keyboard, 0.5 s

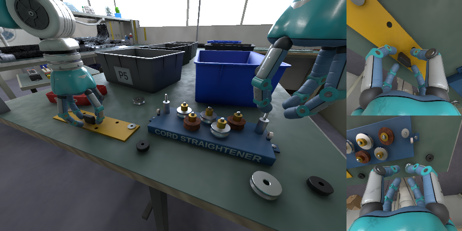R 153 85 166, -1 100 0, 21 0 -98, 27, tips 0 -21 123, 19 0 122, 0 19 122, -19 0 122. L -225 188 286, 0 100 -1, 37 1 93, 38, tips 0 26 123, 30 0 123, 0 -25 123, -33 0 123. Base. Head 22 32. Camera 212, 0 54 84, 100 0 0

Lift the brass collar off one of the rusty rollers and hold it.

R> a88 f12 w61 e6 z4 L> r2 z2 index -2 0 0 ring 6 0 0
